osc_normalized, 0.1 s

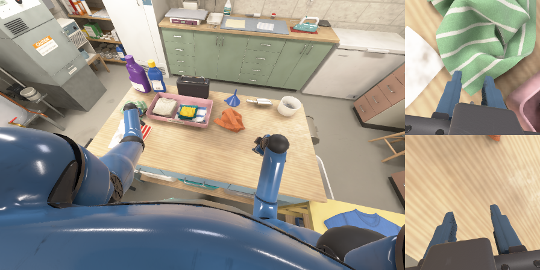R 487 -209 167, 43 0 -90, 80 -46 39, 51. L 622 621 35, 37 37 -85, 71 -71 1, 32. Base. Camera 97 15 816, 52 11 -85, 21 -98 0

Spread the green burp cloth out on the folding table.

[0.000, 0.000, 0.000, 0.000, 0.000, 0.000, -0.08, 0.009, 0.008, 0.000, 0.003, -0.015, 0.014, 0.32, 0.000, 0.000, 0.000]
